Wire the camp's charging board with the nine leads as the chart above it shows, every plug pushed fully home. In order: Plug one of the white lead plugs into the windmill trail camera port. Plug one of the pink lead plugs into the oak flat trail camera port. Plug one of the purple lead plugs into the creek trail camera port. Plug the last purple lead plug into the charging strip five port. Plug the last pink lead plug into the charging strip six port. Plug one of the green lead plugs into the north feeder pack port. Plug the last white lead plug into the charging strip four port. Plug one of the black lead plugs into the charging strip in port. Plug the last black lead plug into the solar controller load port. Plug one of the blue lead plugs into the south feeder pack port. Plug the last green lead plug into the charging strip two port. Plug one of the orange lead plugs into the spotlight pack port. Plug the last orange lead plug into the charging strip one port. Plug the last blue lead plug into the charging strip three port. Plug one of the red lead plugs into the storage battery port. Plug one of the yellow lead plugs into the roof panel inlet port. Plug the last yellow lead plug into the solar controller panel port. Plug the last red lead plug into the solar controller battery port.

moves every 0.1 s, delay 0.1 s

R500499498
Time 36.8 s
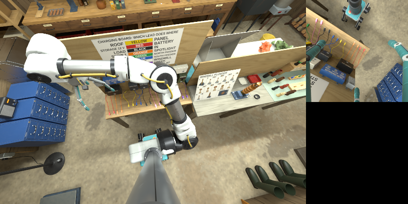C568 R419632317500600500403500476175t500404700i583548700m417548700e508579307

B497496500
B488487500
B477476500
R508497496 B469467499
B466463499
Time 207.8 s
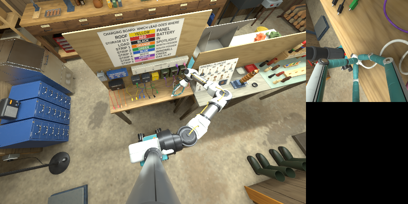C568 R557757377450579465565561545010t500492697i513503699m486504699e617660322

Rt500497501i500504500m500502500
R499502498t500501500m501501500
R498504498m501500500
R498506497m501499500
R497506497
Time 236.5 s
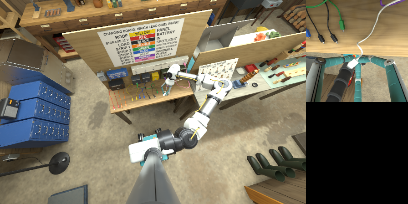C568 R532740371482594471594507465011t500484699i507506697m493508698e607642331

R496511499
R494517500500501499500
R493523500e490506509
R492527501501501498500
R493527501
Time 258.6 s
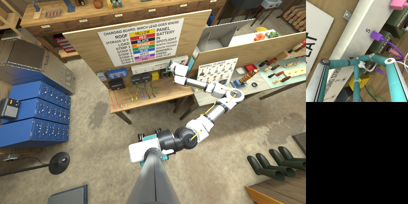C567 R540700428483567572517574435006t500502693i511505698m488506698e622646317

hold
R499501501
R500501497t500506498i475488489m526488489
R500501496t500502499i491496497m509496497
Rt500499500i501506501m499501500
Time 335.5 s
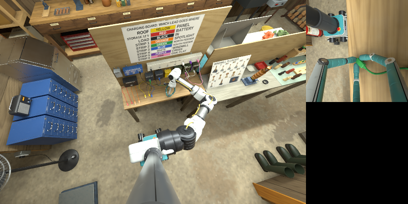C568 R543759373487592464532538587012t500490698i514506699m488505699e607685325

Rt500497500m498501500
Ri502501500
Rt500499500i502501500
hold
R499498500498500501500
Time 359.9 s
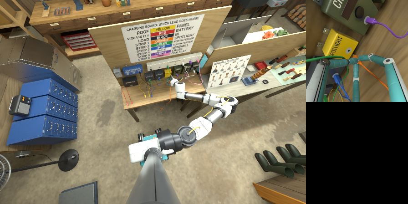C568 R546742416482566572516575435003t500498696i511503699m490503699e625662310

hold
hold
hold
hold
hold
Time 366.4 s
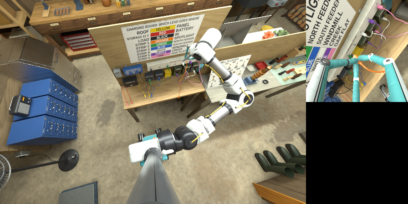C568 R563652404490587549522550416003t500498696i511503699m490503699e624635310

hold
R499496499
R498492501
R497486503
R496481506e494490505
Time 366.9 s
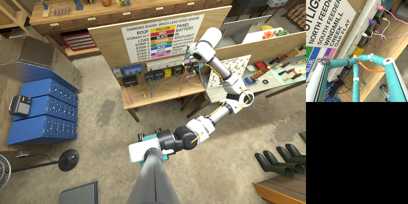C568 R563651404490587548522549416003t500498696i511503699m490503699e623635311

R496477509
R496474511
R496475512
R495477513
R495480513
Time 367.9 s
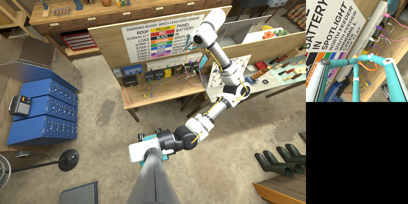C568 R561637413490587548522549416003t500498696i511503699m490503699e615626318

R499497499
R499498499
hold
hold
hold
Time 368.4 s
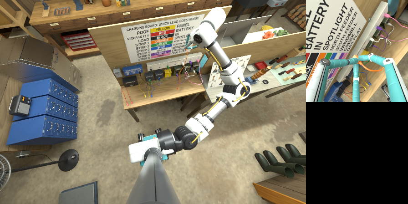C568 R561637413490587549522549416003t500498696i511503699m490503699e615626319

hold
hold
hold
R498502498
R496506498501500500500
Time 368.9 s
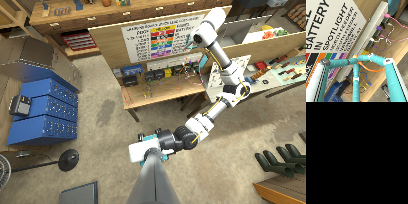C568 R561637413490587549522550416003t500498696i511503699m490503699e615626319

R492514498
R487521498502500501500
R481530496503500501500
R475537493503500501500
R469542489504500502500e511517493
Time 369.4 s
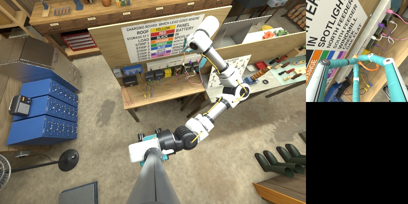C568 R557645413489586551521552417003t500498696i511503699m490503699e616629318

R464545486504500502500e511518493
R462549484505500502500e510517493
R461552483505499502500
R462556483506499502500
R463559482506499502500
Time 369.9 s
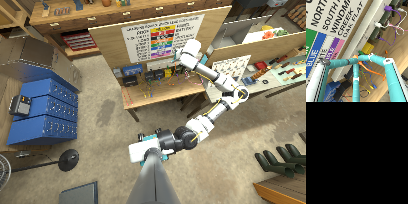C568 R543664409488582556520557420003t500498696i511503699m490503699e619635316

R466561482506499502500
R470563482505500502500
R475565483505500503500
R481567484505499503500
R489568485505499502500e509526490
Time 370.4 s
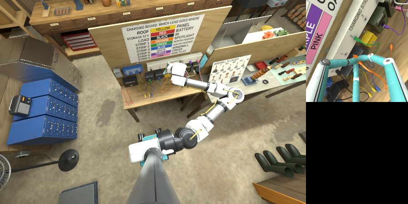C568 R531689403486577562518564425003t500498696i511503699m490503699e621645317

R496567486505499502500
R505565488505500502500
R513563490505500502500
R521560493505499501500
R527556497504499501500
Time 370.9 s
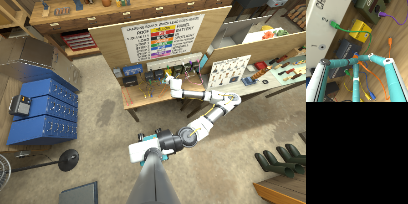C568 R532718400484572568517570430003t500498696i511503699m490503699e625657311

R531551501504499501500
R532546505504500501500
R531540511504500501500
R527533517
R519525523503499501500
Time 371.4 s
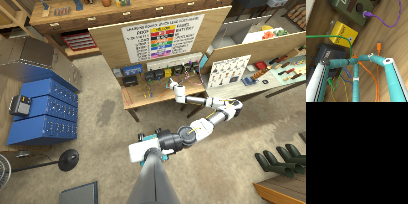C568 R543735402483568571516573434003t500498696i511503699m490503699e629661304

R511518527
R502512528
R497506527501500500500e490501517
R495502521
R495499515
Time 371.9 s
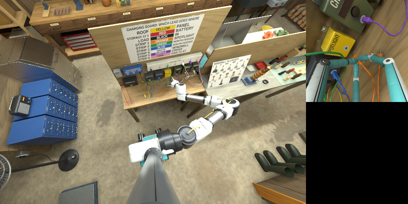C568 R546742414482567572516575435003t500498696i511503699m490503699e627663308

R496499507
hold
hold
R499498499
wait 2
R498496505503500499500
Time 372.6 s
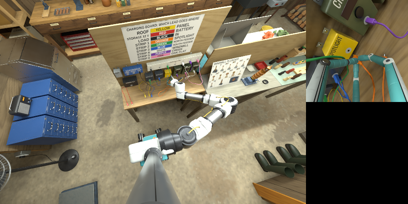C568 R546742416482567572516575435003t500498696i511503699m490503699e626663310

R497495510504500498500
R496495512504500498500
R496496512
R496498508
R497500506
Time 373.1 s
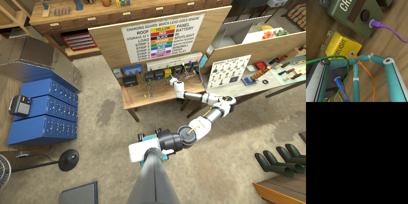C568 R545741420483564575518577438003t500498696i511503699m490503699e624664312

R497501504
R497502503
R497500502
R498499503i476490490
R499498504t500508497m525491489
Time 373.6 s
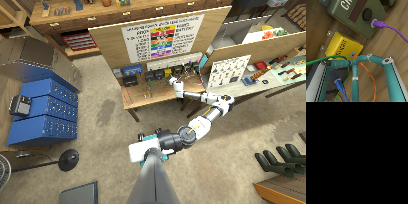C568 R544742422483564575518577438000t500502695i509501698m491499698e623665314

R499497504
Ri476489489
R500497503m525493490
hold
Rt500506498
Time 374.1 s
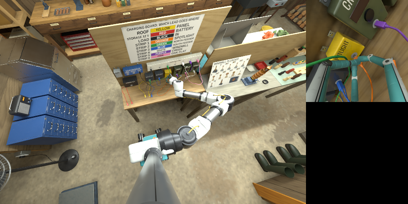C568 R544741423483564575518577438002t500504694i508504699m493496698e622665315

R500499500t500506498i476488489
Ri476488489
R499498498t500486506i500502501m497508502
R500499496t500480506i505505501m492510502
R500499493499499500500t500479505i506506501m491511501
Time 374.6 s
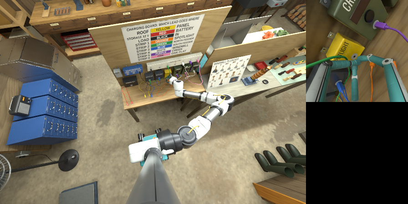C568 R544741424483564575518577438001t500503695i509502699m492497699e622665314

R502501486497498500500t500485503
R503502478496497500500t500499500i501501500m500503500
R504505470495494500500t500496500i504502500m498504500
R503508463494491500500t500495500i504502500m497504500
R503509462494489500500
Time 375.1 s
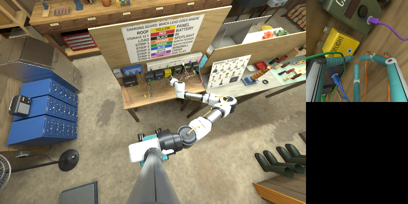C568 R545743416480567571520574436021t500483699i515508700m485508699e625664311

R502509464495488499500i502501500m498501500
R500507471496489499500
R499505478497491499500
R499503486498494500500
hold
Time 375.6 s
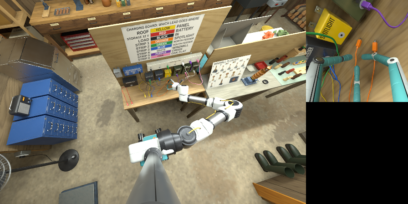C568 R545747404470572563531570435028t500480699i518510700m483510699e630661302

hold
hold
hold
hold
R504496496500502498500t500504500i497498500m503498500
R510493494499506497500t500503499i495497499m504497499
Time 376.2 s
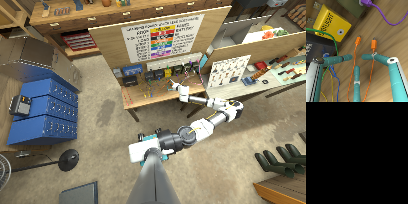C568 R545747403470572563531569435027t500480699i517510700m483510699e630661301

R519490492497513495500t500509497i487493496m512493496
R526488493494521495500t500502499i497499499m502499499
R528488498493530495500t500507498i492496497m508496497
R526491504492538497500t500497502i506503502m495503502
R513498511493544499500t500497502i505503502m496503502e475502543
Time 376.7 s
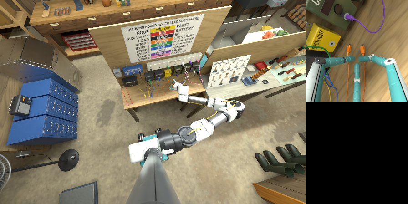C568 R556744402493578563513563424007t500488697i508505697m492505697e630660303

R499506517495546501500
R485511519497544502500
R476515518499539502500
R476514513500529501500
R479511508500520500500
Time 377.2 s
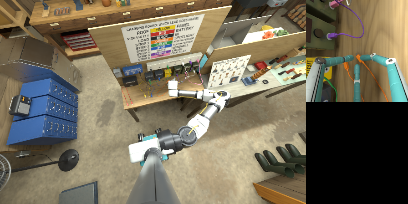C568 R555749408524581554468559426020t500484699i514508699m486509699e613664325

R487506503500511500500
hold
hold
hold
hold
R505501502495498502500
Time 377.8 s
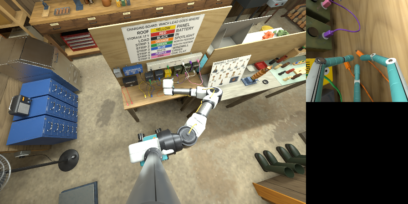C568 R552751409529581551461558429020t500484699i514508699m486509699e608666330

R510504505490496505500
R515505508487494507500
R515506508486493508500
R511509506490495506500
R505512503494497504500
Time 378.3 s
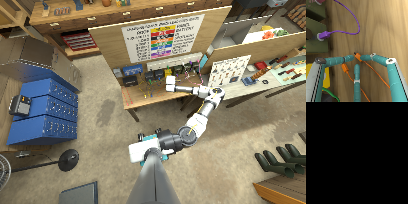C568 R556753411521588542462547421020t500484699i514508699m486509699e611664327

R501511500
R499507499
hold
hold
hold
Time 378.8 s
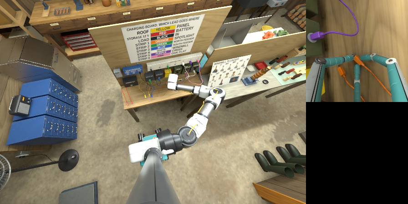C568 R557757411517591538462541417020t500484699i514508699m486509699e611664327

hold
Rt500505498i494496498m506496498
Rt500502500i498499500m501499500
Rt500503499i497498499m503498499
Rt500507498i489494496m511494496
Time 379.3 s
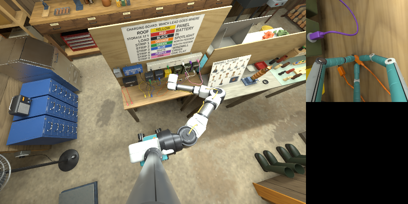C568 R557757411517591538462541417015t500487699i512507699m488507699e611664327

Rt500515494i480489491m520489491
Rt500515494i478488490m521488490
Ri479492491
Rt500504499m520493492
R500496499i483495493m517495493
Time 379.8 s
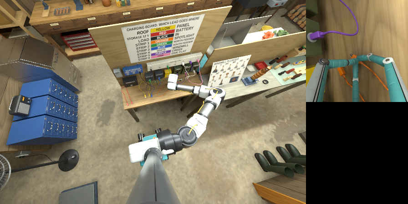C568 R557757411517591538462541417000t500499694i509500697m491501696e611664327

R500493499t500501500i486497495m514497495
R500490499t500504499i482495493m517494493
R499489498t500501500i486497495m514496495
R499490498t500504498i482495492m517494493
R499491499i481494492m518494493
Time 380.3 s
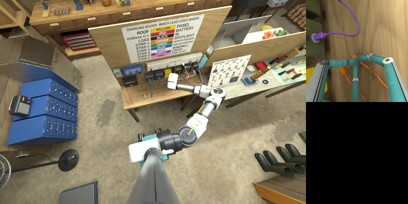C568 R557755411517591538462541417000t500498695i509500697m491501697e612663327

R500492499t500497501i490499497m509499497
R500493499t500489504i500505501m500505501
Rt500490504
R499496499
Rt500505498i492496497m508496497
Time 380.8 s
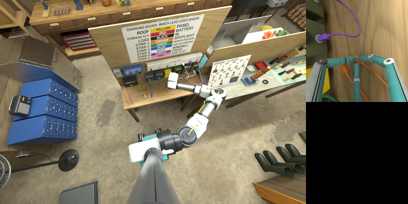C568 R557753411517591538462541417009t500489698i509505698m491505698e612663326

Rt500513495i483491493m517491493
Rt500514494i481490491m519490491
Rt500509497
Rt500499501i490498496m510498497
Rt500490504i500504501m500504501
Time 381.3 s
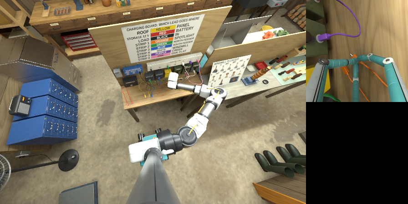C568 R557752411517591538462541417001t500497695i509501697m491501697e612663327

hold
hold
Rt500504498i493498497m506498497
Rt500512495i485492493m515492493
Rt500515494i481490490m519490491
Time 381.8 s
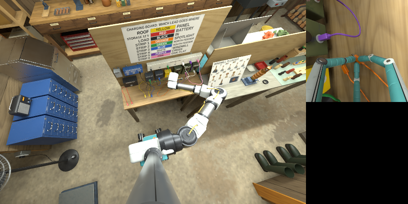C568 R557752411517591538462541417006t500491697i509504698m491504697e612663327

Rt500509497
Rt500500501i488497496m512497496
Rt500491504i498503501m501503501
Rt500491504i500504501m500504501
Rt500493502
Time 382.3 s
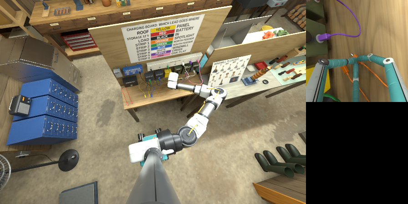C568 R557752411517591538462541417005t500493697i509503698m491502698e612663327

Rt500503498i494498497m507498497
Rt500514495i483491493m517491493
Rt500517494i480489491m520489491
Rt500493503i506504503m494504503
Rt500497503i502501503m498502503
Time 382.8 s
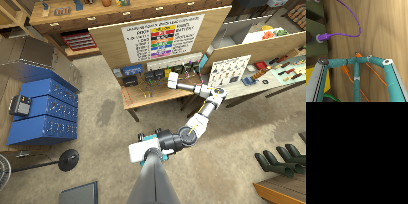C568 R557752411517591538462541417000t500495696i504502696m496502696e612663327

Rt500498503i502501503
Rt500502501i499499501m501499501
Rt500504501i497498501m503498501
Rt500499500i502501500m498501500
R499497497501500500500t500492500i507505500m493504500
R499495495502500500500t500491500i508505500m492505500
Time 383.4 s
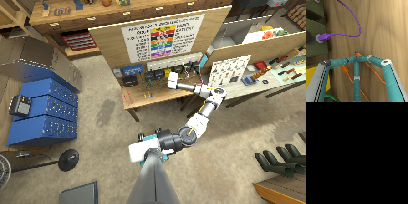C568 R557752411517591538462541417003t500492700i507504700m493504699e612663327

R499494493504500500500t500493500
R498492491506501499500
R495493490508501498500
R491494490510502497500
R489498492510502495500
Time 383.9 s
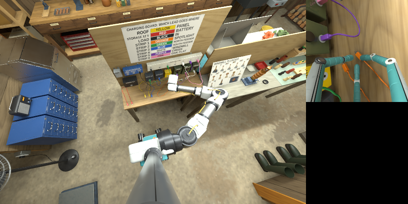C568 R556750409518588544462548421020t500483700i514508700m486508700e614663325

R489501495509503494500e491505508
R489502498507502494500
R491502500505502495500
R494501500
hold
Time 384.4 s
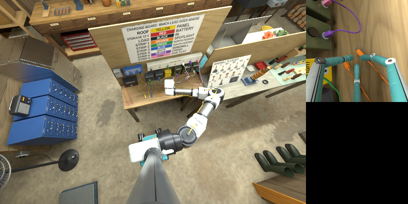C568 R553751409526581552463558427020t500483700i514508700m486508700e610666328

hold
hold
R503504501500503500500
R508508503500506500500
R512512505501509500500
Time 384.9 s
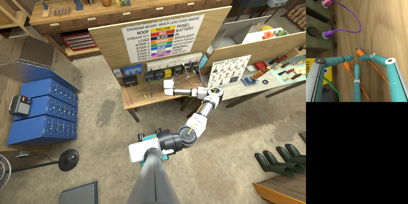C568 R553752409527581552462559428020t500483700i514508700m486508700e609666329

R513513506501510500500
R509514504
R505514502
R501512500
R500508499
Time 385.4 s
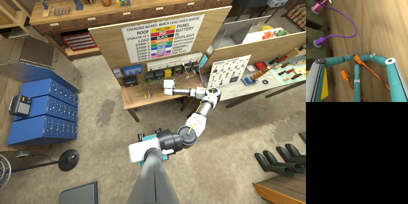C568 R558758411532581549456559433020t500483700i514508700m486508700e607669330

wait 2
Rm499501500
Rt500501500i499500500m501500500
Rt500506498i492497498m507497498
Rt500513495i484492494m515492494
Rt500519493i477488490m523488490
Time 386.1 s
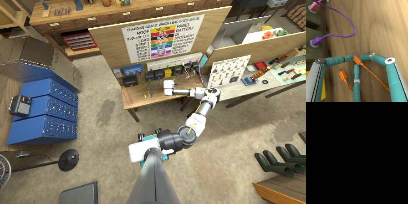C568 R558759411532581549455559433013t500487699i511505699m489506698e607669330

Ri477489489m523488490
Rt500512496i477490490m522490491
R499499499m522491491
R499497498i476491490
R499495498m523492491
